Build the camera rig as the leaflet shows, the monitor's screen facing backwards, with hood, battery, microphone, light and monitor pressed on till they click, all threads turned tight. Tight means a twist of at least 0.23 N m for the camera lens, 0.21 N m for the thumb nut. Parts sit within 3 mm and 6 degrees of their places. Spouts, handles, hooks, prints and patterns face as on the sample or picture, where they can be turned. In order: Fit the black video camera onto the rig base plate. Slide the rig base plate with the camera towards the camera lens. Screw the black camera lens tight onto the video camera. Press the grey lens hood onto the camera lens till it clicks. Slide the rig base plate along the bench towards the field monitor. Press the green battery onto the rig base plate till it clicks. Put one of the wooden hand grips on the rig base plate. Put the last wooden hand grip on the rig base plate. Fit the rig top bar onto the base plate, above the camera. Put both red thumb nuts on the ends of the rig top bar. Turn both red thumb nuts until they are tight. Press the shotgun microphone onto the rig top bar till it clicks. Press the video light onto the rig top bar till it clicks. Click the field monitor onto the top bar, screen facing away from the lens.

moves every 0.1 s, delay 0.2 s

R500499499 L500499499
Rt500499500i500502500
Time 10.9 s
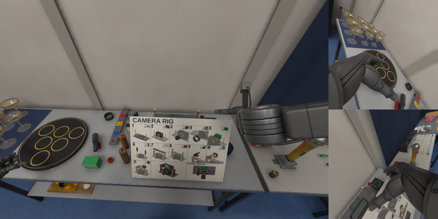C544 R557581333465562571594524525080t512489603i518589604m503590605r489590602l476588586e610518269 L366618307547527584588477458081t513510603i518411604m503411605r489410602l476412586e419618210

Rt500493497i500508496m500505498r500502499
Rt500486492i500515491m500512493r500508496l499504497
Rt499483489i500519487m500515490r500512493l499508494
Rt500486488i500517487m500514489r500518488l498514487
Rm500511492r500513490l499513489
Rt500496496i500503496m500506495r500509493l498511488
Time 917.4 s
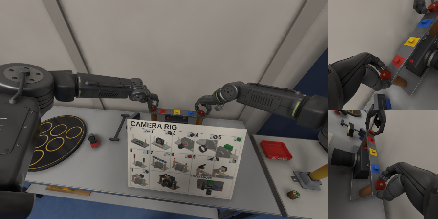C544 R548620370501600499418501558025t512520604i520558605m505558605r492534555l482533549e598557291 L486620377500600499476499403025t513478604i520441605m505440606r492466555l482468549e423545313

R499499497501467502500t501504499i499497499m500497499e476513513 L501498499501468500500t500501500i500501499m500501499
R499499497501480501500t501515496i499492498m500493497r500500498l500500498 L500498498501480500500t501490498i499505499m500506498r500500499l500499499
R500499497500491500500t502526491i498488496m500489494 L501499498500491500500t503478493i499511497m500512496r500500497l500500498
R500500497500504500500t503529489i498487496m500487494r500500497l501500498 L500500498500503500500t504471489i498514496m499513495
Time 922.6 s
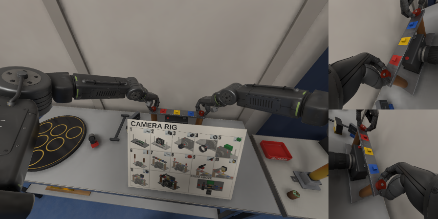C544 R548620369500600500444500583018t505524603i521554605m506556605r492534548l482533544e599549291 L486620377500600500440500420019t516475604i519443605m505443604r491465547l482465543e421547312

Rt518528488i497488496r500501499l500501499
R499499498500499500500t510515496i498494498m499491497r500501500 L501500499500498500500t497487496i500506499m500506499
R499499498500495500500t499500500i500499500m500499500r500500501l500500501 L501499498500495500500t501500500i500499500m500501500
R499499498500490500500t499499500i500501500m500501500r500499501l500499501 L501499498500490500500t500501500m500499500
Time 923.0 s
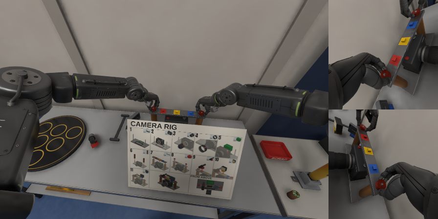C544 R548620369500600500443500582019t506524603i521555605m505556605r492535547l482535543e599549291 L486620377500600500440500420020t516475604i520443605m505443604r491464547l482465542e420547312

R500499498500485500500t500499500i500501500m500501500r500499500 L501499498500484500500t500501500i500498500m500498500
R501499498500481500500t501499500i500502500m500502500 L501499498500480500500t500501500i500498500m500498500e509496503
R501498499500479500500t501498500i500503500m500503500 L500498499500478500500t500502500i500497500m500497500
R500498499500473500500t503494501i500506500m500506500r500500503l500500501 L500498500500472500500t500503500m500497500
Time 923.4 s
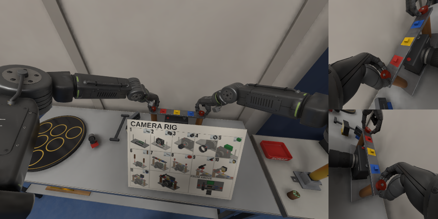C544 R548620369500600500432500574023t505522603i521557605m505558606r492534548l482534544e599553291 L487620376500600500452500412024t516477604i520441605m505440605r491464547l482465542e422545312

R500499499500464500500t505495501l501499503 L500499499500461500500t500504500i500499500r500501501l500500501e521499507
R500499499500460501500t507505501i499495500m500495500r500500507l501499506 L501499499500457500500t497497500i500504500m501504500r500502509l501502508
R500499498500463501500t505506500i499495500m500494499 L500499499501461500500m501504500
R500499498500473501500t503506500i499495500m500494500 L500499499501472500500t497496500m500504500
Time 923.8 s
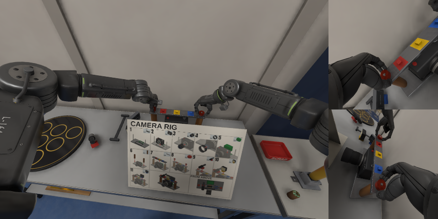C544 R548620369501600500412501547030t510518604i521561605m505562606r492534552l482533547e596560293 L487620376500600499487499401028t515480604i520440605m505438605r492466549l482466545e426544314

Rt501501500i500499500m500499500 Lt499501500i500499500m500501500
R499499497500496500500t500511497i499494498m500494498r499500499l500500499 L500499498501496500500t501490497i499504499m500505498r500500499l500500499
R499500497500506500500t501522493i499489497m500489496r500500497l500500498 L500500499500506501500t503479493i499510498m500510497r500500497l500500498
R499501498501517500500t502529488i498486495m499486494e511494494 L500500499500517501500t504472489i498514496m499513495e494501498
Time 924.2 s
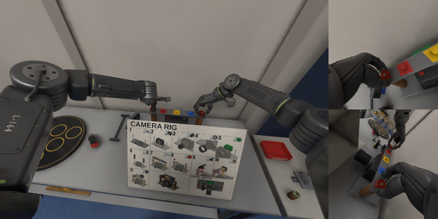C544 R548620369500600500403500526022t513522604i520557605m505558606r492534555l482533550e591563295 L487620376500600500510500401024t513478604i520441605m505440605r492466555l482467550e430545315

R499501499501527500500i498487496r500500498l501500498 L500500499500529500500t503477492i499512497m499511496r500500498l501500498
R499501499500535500500i498487496m499486494r500500498l501500498 L499501499500538500500t502480493i499510497m500509497r500500498l501500498e482498494
R499500500500540500500t505528488m500485494r500500498 L499501499500543499500t500478492i499513496m501511496r500500498
R500500501501538501500t508528489i498489497r500500498l500500498 L501501499500540499500t500476490i499516495m501512495r500500498l500500498
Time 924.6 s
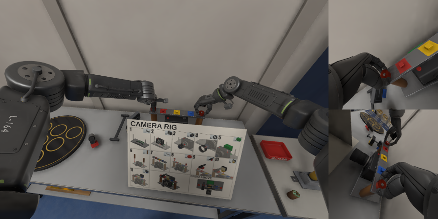C544 R548620369500600500412500548019t508524604i520554604m505558605r492534552l483533547e596560293 L487620377499600500485500401021t516475604i519441605m504442605r492466552l483467547e426545314

R501500501501532501500t511529488i498491497r500500498l500500498e504475498 L502500499501533499500t498475490i498517495r500500498l500500498e492502498
R501500501501522501500 L502500499501523500500t497476490m500513495r500500498
Rt515529488r500500498l500501498 L501500499501513500500i498514496r500499498l500500498
hold
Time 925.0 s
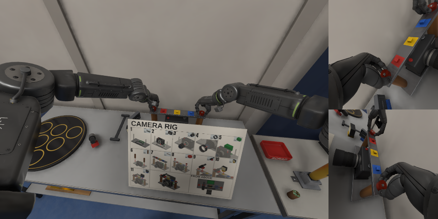C544 R548620369500600500434500575018t504524603i521552604m506558605r492533550l483533545e599553291 L487620377500600500449500414018t517474604i519444605m505442604r492466550l482467545e423545313

Lt495483494i499508498m501509497r500499498l500499499
Rt517528488i497491497m498484493r499501499l500501499 Lt495481493m501510497l500499499
Lt495478491i499510497m501511496r500499499
Rt518529488 Lt495476489i499512496m500513495l500499499
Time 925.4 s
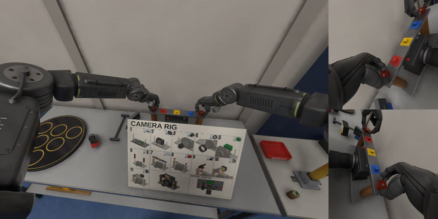C544 R548620369499600500438500578018t504525603i521552604m505558605r492534548l482534543e599551292 L487620377500600500445500416018t517474604i520445605m505442605r492465548l482466544e422545313

R501500501500498500500 L500500500500498500500t497487496i499506498m500507498
R501500501500493500500t517529487i496489496r500501499l500501500 L500500500500494500500t501500500i499499500m499500500r500501500l500500501
R501500501500487499500 L500499500500489500500t500501500i499498500m500499500l500501501
R501500500500481499500 L499500499500485500500t500501500i500498500m500498500
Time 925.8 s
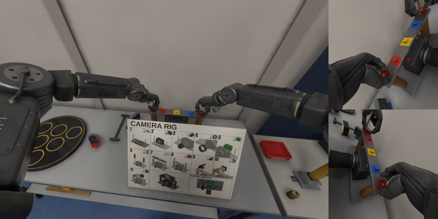C544 R548620369499600500435500576018t508524604i521553605m504557605r491535548l482535543e599552292 L487620377500600500447500415019t517475604i520444605m504442605r492465547l482465543e422545313

R501500500500482500500 L499499499500481500500t499501500i500498500m500498500
L499498500500480500500t500502500i500497500m500497500
R500500500500494500500 L500498500500474500500t500504500i500496500m500497500
Rt511529487i497486495m501486494r500501500 L500498499500466500500m500498500e519499506
